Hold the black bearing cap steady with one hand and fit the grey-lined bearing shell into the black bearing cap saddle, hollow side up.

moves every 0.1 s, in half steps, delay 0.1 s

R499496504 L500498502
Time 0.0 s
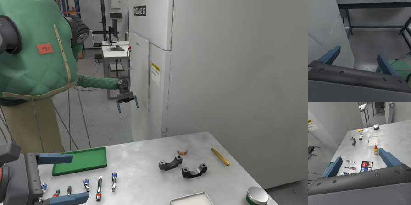C524 R458584336573541554556509418110e312615347 L460648543529552420405523480110e326622633

R499492504 L500494502
R500482502e502486500 L500486502e502488499
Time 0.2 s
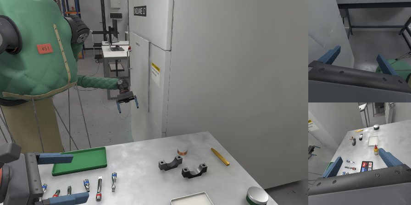C524 R458583336573541554556509418110e312615347 L460648543529553420405523480110e326622633

R498470501e502472500 L500472502e502474499
R497458503e502460500 L500460502e502462499
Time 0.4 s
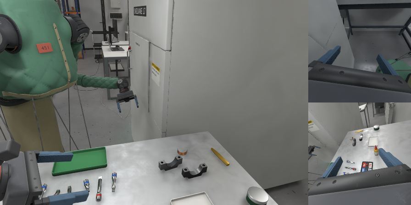C524 R458581336573541554556509418110e312614347 L460646543529553420405523480110e326622633

R499450504e503456497 L497452503e502460500
R500442502e506452493 L499444504e503458503
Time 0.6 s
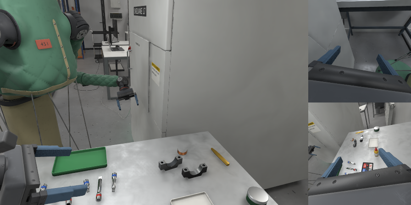C524 R458577336573541554556509418110e312610347 L460642543529553420405523480110e326617633

R500446502e505456497 L500450502e503458503
R499454504e502458500 L500458502e504460501
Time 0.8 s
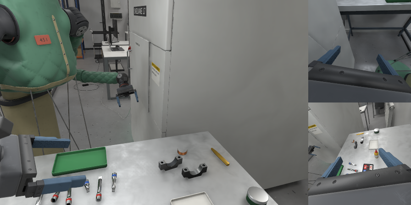C524 R458571336573541554556509418110e313605347 L460635543529553420405523480110e326612633

R499456504e502458500 L500458502e502460499
R497452503e502456499 L500454502e502460499
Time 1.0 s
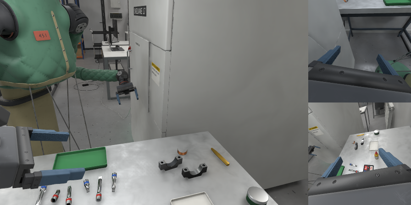C524 R458566336573541554556509418110e313600347 L460631543529553420405523480110e327608633

R497452503e502458499 L500454502e502460499
R499456504e502458500 L499458504e502460499
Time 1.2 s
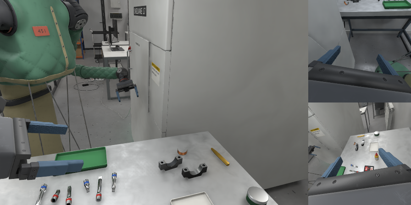C524 R458561336573541554556509418110e313595346 L460626543529553420405523480110e327603633

R500456502e502458500 L499458504e502458500
R500456502e502458500 L498458501e502460500
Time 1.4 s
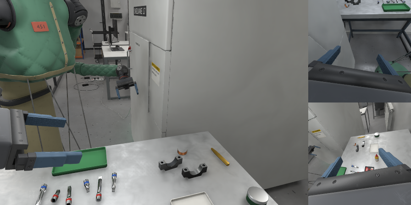C524 R458557336573541554556509418110e312591347 L460622543529553420405523480110e327599633

R499456504e502460500 L498458501e502462499
R499456504e502460500 L500458502e502460499
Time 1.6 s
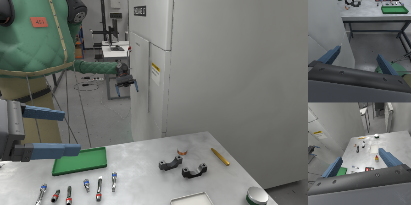C524 R458553336573541554556509418110e312586347 L460617543529553420405523480110e327594633

R497460503e501460502 L499462504e502460499
R497472503e501468504 L499474504e501468496
